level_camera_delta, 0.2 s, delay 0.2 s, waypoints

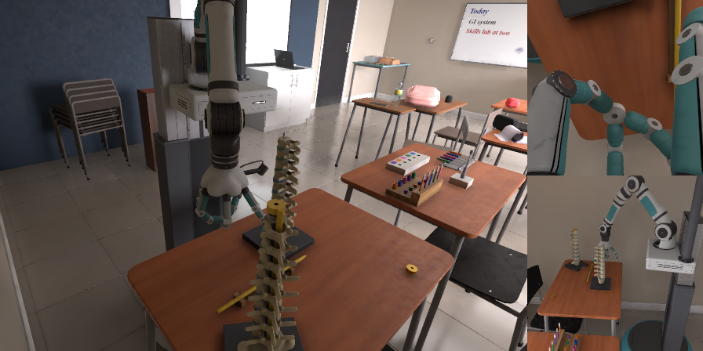R -70 432 620, 0 100 0, -41 0 -91, 20, tips 0 -18 132, 99 -33 140, 10 14 132, -11 15 132, -93 -30 143. Base. Camera 574, 2 44 90, 100 -5 0

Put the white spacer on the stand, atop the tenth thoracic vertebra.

R501382500500500500486t500502499i503499497m498498499r502498499l500500500 B500500500
